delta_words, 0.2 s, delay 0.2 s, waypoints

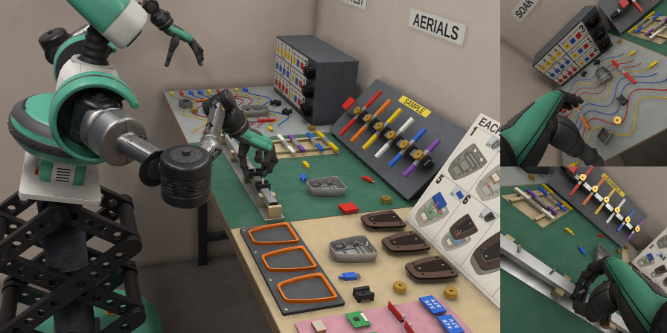R 37 616 1294, 0 100 2, 95 -1 31, 29, tips 14 22 125, 23 66 125, 6 66 126, -10 43 56, -22 42 51. L -214 498 1903, 0 100 0, -96 0 -28, 96, tips 15 12 123, 21 -106 124, 4 -106 125, -13 -107 122, -28 -104 102. Base. Camera 670, 1 42 91, 100 -4 0

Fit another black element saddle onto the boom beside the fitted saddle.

R up 6 tipaway 0 open 9t500495500i500507500m500508500r500500501l501499501 L right 1 up 1 B500500500
